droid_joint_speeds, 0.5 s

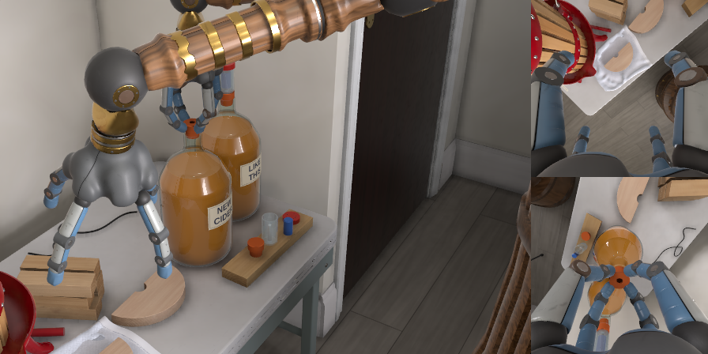R joints -88 -49 84 90 48 -84 56, 533 -598 344, 3 0 -100, 59 -81 2, 31, tips 0 -24 178, 24 0 178, -1 26 178, -26 -1 178. L joints -78 65 104 93 -51 -73 33, 645 -92 417, 17 -17 -97, -55 -84 5, 195, tips 0 110 179, 110 0 179, 0 -110 179, -110 0 179. Torso joints 530. Camera 456 842 1084, -5 -85 -52, -100 5 1

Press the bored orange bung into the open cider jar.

[0.00, 0.02, -0.01, -0.04, -0.02, 0.03, -0.01, 0.92, 0.000, 0.000, 0.000, 0.000, -0.002, 0.000, 0.003, 0.000, 0.001, 0.000, 0.002, -0.001, 0.00, 0.00, 0.00, 0.00, 0.00, 0.00, 0.00, 0.00, 0.000, 0.000, 0.000, 0.000, 0.000, 0.000, 0.000, 0.000, 0.000, 0.000, 0.000, 0.000, 0.000]
